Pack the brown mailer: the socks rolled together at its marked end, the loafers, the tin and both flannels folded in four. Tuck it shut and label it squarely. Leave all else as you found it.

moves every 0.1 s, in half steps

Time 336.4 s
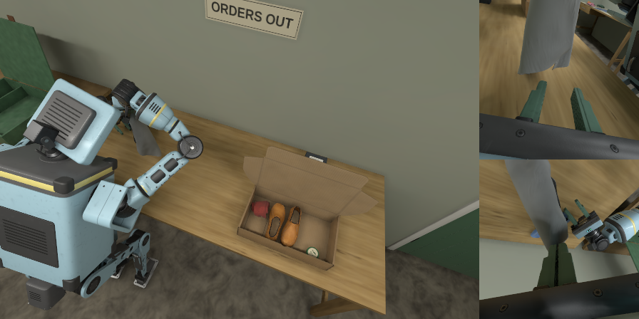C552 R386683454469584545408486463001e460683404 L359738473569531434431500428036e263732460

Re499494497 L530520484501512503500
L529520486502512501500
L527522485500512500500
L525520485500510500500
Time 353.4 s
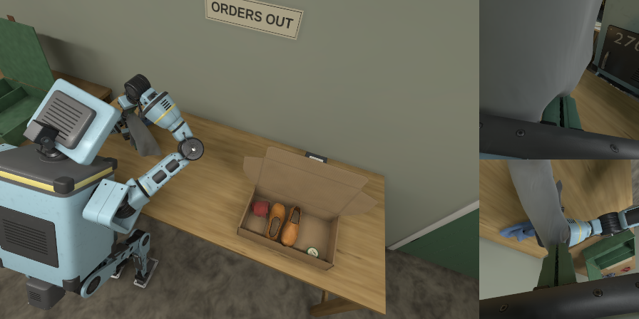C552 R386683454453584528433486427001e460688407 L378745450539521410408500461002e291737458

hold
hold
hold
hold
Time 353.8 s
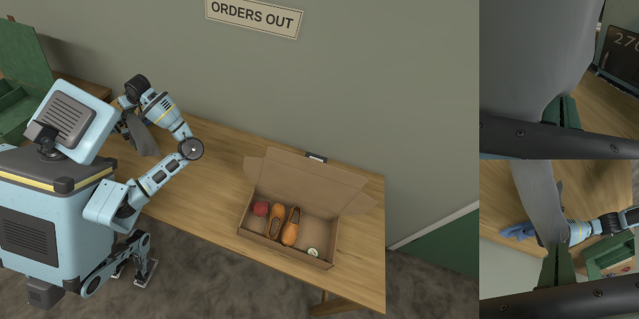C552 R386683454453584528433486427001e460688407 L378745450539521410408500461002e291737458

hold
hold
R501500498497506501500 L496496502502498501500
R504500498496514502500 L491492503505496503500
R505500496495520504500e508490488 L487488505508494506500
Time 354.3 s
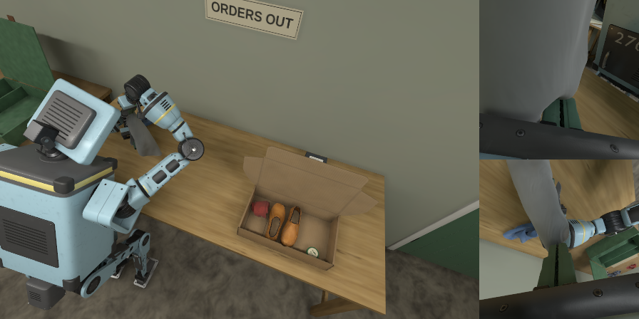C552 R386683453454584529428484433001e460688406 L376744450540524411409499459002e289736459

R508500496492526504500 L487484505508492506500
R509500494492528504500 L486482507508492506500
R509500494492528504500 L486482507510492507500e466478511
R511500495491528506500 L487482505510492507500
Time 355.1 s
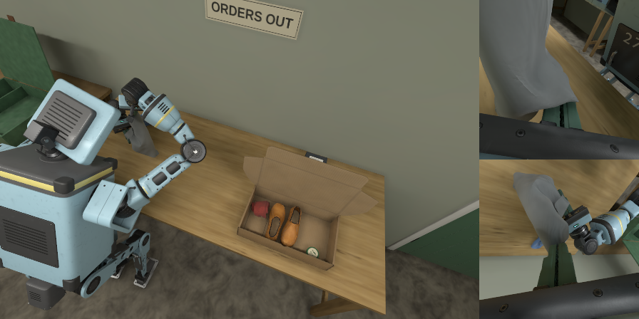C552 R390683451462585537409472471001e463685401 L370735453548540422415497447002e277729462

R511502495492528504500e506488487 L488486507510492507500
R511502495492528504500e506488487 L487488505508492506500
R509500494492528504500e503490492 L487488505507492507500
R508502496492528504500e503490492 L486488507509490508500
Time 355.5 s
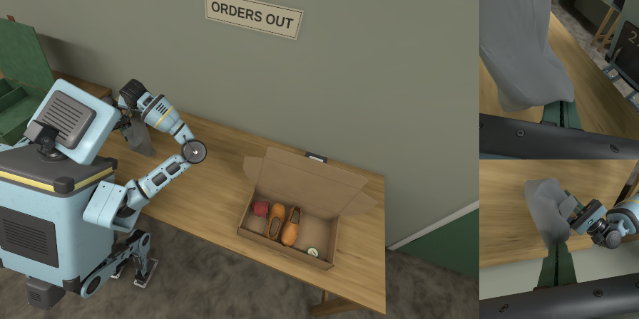C552 R392684450468586539406467493001e464683399 L367733454550548428419496441002e272725463

R508502496492528504500 L487488508510490507500
R509500494491528506500 L488486507510492507500
R509502494491528506500 L487486505509492508500
R509502497492528504500 L488486507507492507500
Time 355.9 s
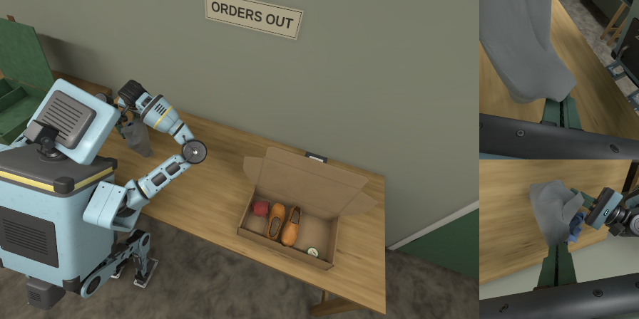C552 R394684449472588540408464516001e465681398 L364730456552556435424496435002e267720464

R509502497492528504500 L488486507508492506500
R508502496492528504500 L488484507510492507500
R509502494492528504500 L489484505510492507500
R509502494492528504500 L491484506510492507500e484472502
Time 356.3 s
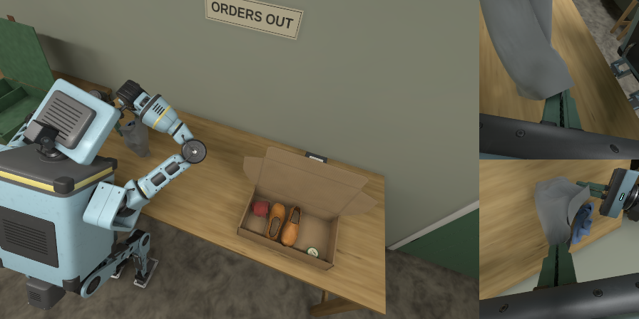C552 R396685448478589540415462538001e465679397 L362726457553563443428497431002e264715464

R509502497492528504500 L491482506508490506500e483472500
R509502497491528506500 L492482504507490507500
R508502496491526506500 L492482504509492508500
R509502494490524510500e505494489 L491482506510492507500
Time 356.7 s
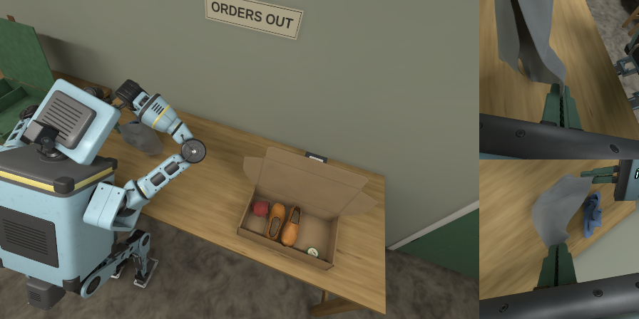C552 R398685447482591538427462557001e465678396 L360722458553569451433498426002e261709464

R509502494491522513500 L492482504510492507500
R508502496492520516500 L493482503510492507500
R506502495492520516500 L495480504510490507500
R508502496492522516500 L494480505507490507500
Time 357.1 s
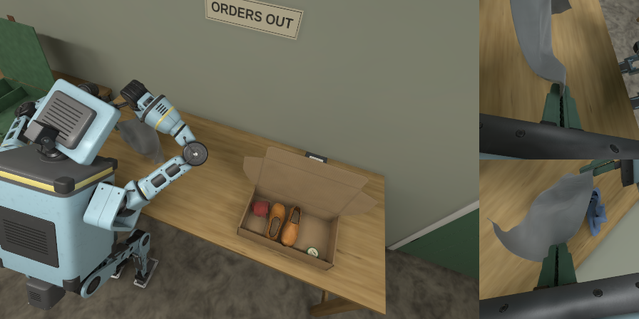C552 R400685446478591535440459568001e467679394 L359719459552574459438500422002e260704464

R508504496490522515500 L495480504507492507500
R508504496490520515500 L497480505510492507500
R508502496493520514500 L498478503510492507500
R508502496492520516500 L496478502510492507500
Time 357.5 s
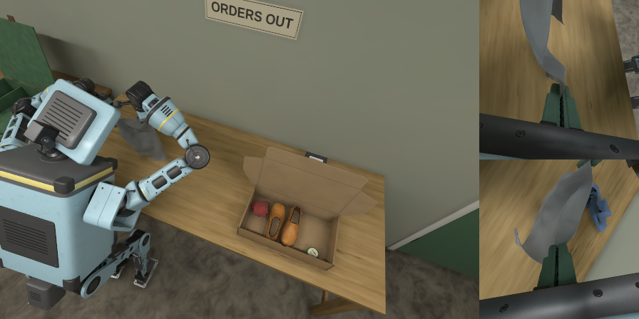C552 R402686445472590533459458581001e469680391 L358713460550580468444503417002e260698464

R507504493492520516500 L496478502509492508500
R508504496492522516500 L498478503507492507500e504464498
R508502496490522515500 L501478503508492506500
R508502496490520515500 L501478503510490507500
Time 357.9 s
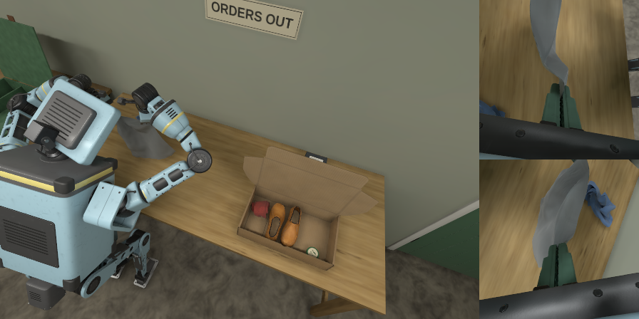C552 R403687444466589531478461589001e471682388 L357709460548585477449505414002e260691463

R508504496493520514500 L499478502510490507500
R508504496492522516500 L500478500510492507500
R508502496492522516500e513506477 L501478503510492507500
R509502497490520515500e512506479 L501478503507492507500
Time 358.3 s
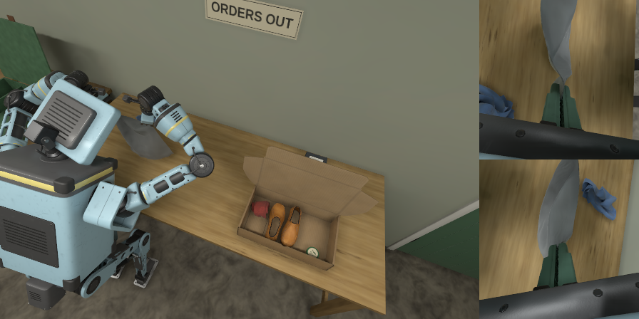C552 R405688443461587531498465594001e474684384 L357704461544589486454509411002e262685462

R508504496490520515500e511506481 L499476502507492507500
R508506496492520516500 L499476502510492507500
R508504496493520514500 L501478503510490507500
R509504497491522513500 L502478501510490507500
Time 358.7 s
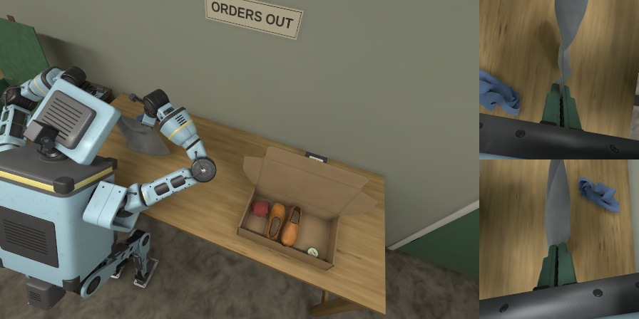C552 R407689442456584532516472595001e476686380 L357699461540592495460513409002e264679461

R509504497490522515500 L503476499510492507500
R508504496492518516500 L502478501508492506500
R507502497494516513500 L503480502507492505500
R506502499496514509500 L503486499507494505500
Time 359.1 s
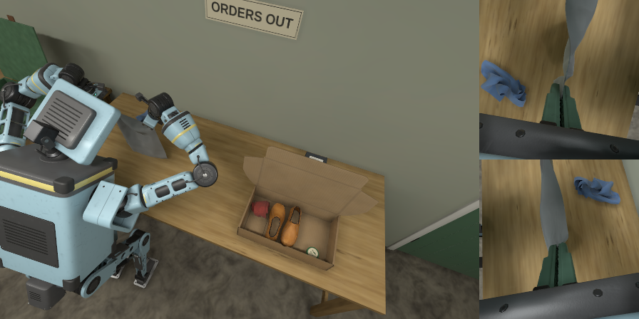C552 R409689441452581533532481593001e478688376 L358694461536593503465517408002e267674459

R504502498495510507500 L503490499
L502494501502500501500
hold
hold
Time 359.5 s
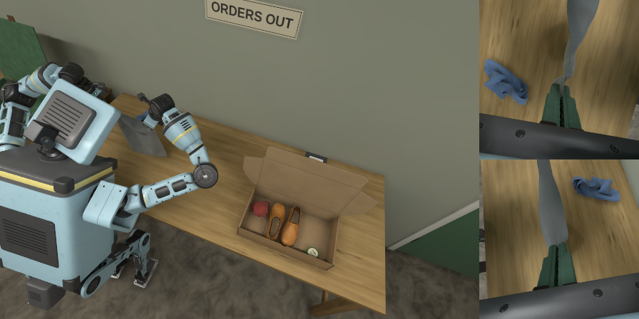C552 R409689441451581534535483592001e479689375 L358693461535594504465518408002e268672459

hold
hold
hold
hold
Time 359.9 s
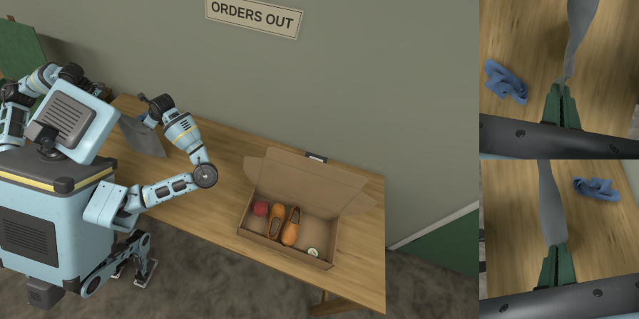C552 R409689441451581533535483592001e479689375 L358693461535594504465518408002e268672459

hold
hold
hold
hold
hold
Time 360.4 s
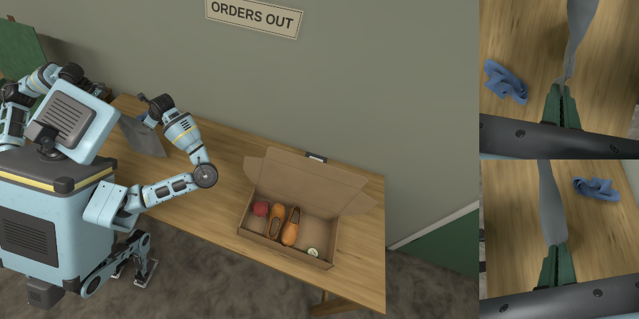C552 R409689441451581533535483592001e479689375 L358693461535594504465518408002e268672459

hold
hold
hold
hold
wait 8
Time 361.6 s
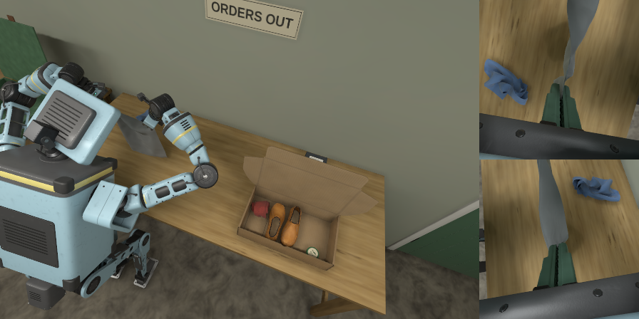C552 R409689441451581533535483592001e479689375 L358693461535594504465518408002e268672459

R507510497 L504510498499498502500
R512522493499500502500 L509522494
R517532492496500502500 L513534492497500501500
R520538492 L516542491
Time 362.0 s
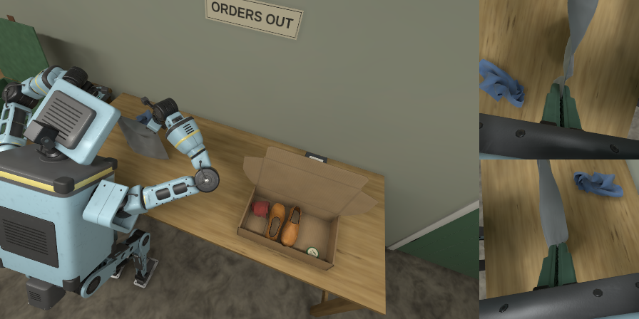C552 R412695440451581532535484592001e480691372 L360699460534594503465516408002e269674460

R522542496496500502500 L517544500496500502500e510516507
R523542501494502501500 L518542505493500503500e515512506
R523538513494500501500 L519540515493500503500
R519534525493500503500 L518536527494500501500
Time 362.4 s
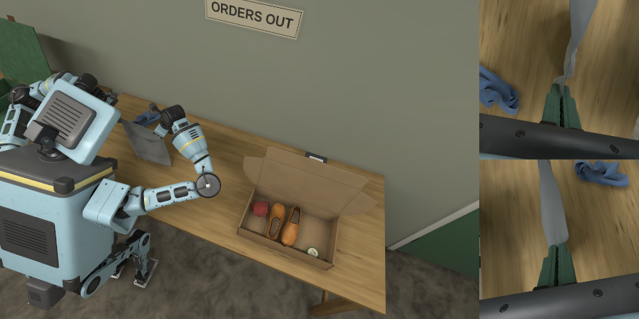C552 R417704441450581529535488593001e482696368 L364708462533595499465511407002e272678462

R517532531493500503500 L517532531494500501500
R516532533494500501500 L515532532496500502500
R516530533e498504513 L514530533497500501500
R514530533497502501500 L514530533497498501500
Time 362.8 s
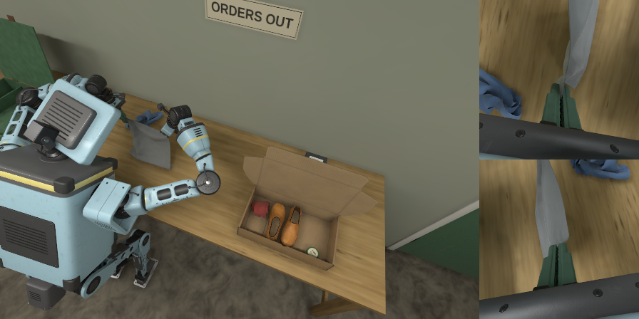C552 R421711449449582526535492593001e481698371 L368715470532595496465508407002e276683463

R512530535 L512530532
R514530536499500502500 L514532533499500502500
R514530533499500502500 L514532533
R514532533497500501500 L514532533497500501500
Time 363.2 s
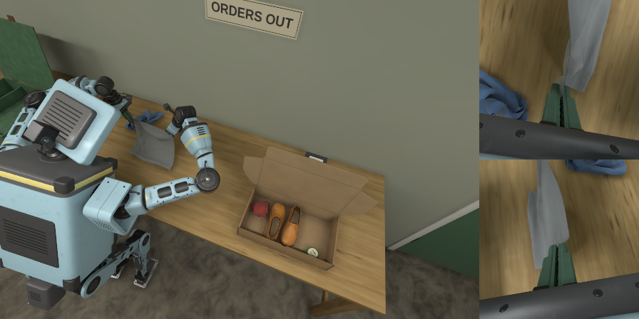C552 R424718456448582525535494593001e480700375 L371722477531595494464506407002e280687464

R514532533 L512530535
R512530535497500501500 L514532533e521510502
R512530535 L512530532499500502500
R512530535 L512530532497500501500
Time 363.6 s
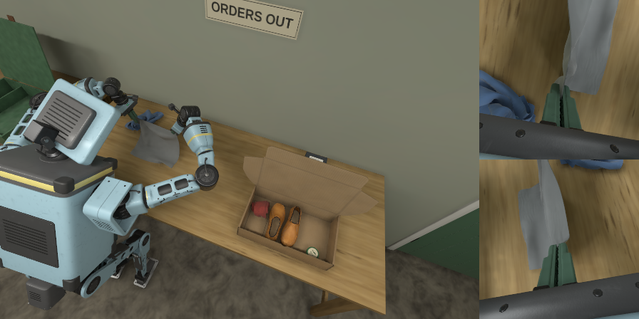C552 R426725464448582523535496594001e478703380 L373728485530595493464504407002e285690465

R515530535499502502500 L514532533
R515530535 L512530535499498502500
R512530535497500501500e490502522 L514530533499498502500
R512532535e488506525 L512532532497500501500
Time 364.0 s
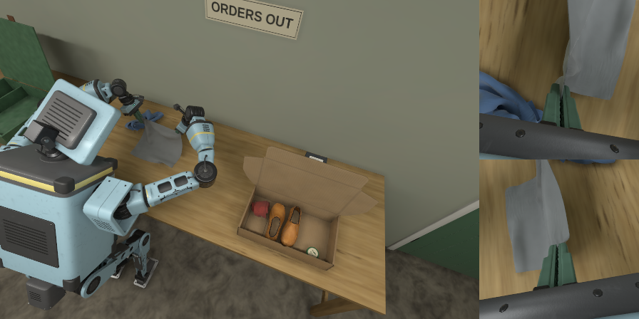C552 R429732472447582522535498594001e476705386 L376735492530595491465502406002e291695465

R512530535497500501500e485512529 L511532534
R514530533e485510529 L514530533
R513528531e486508527 L513528531499500502500
R511524530499502502500e487506523 L511524527
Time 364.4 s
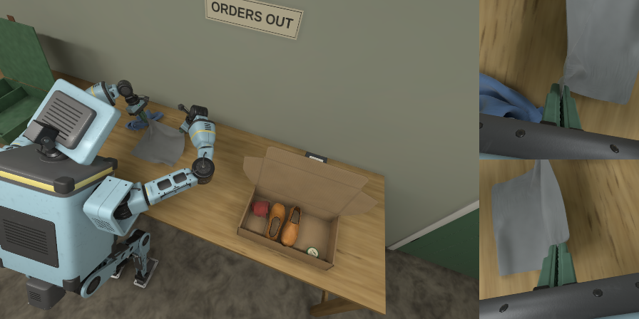C552 R432738479447582521535499594001e473707392 L379742499529595489464501407002e298698464

R507520522 L508520520
R504514515 L504514515500498500500
R503508507 L503506507
hold
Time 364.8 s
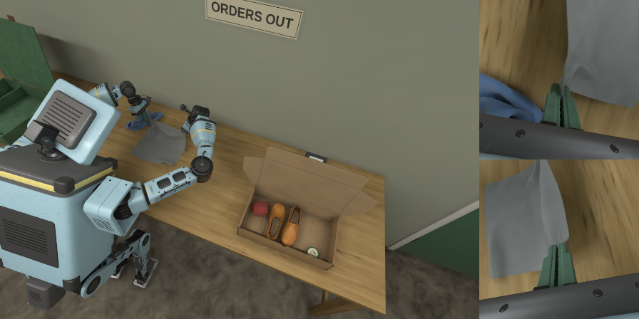C552 R433741482446582521536500593001e471708394 L380744502529595490465500406002e302700463

hold
R500498500
hold
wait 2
R498498492 L496498492
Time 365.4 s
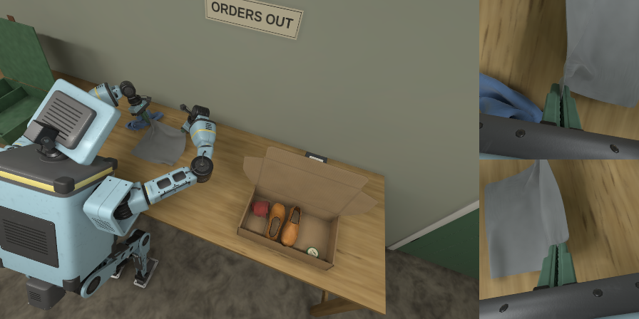C552 R433741482446582521536500593001e471708394 L380744502529595490465501406002e302700463

R495496479503500499500 L492496483503500499500
R491494470507500497500 L489492473507500497500
R489492463508498496500 L486490467508500496500
R487494459507498497500 L483492464507500497500
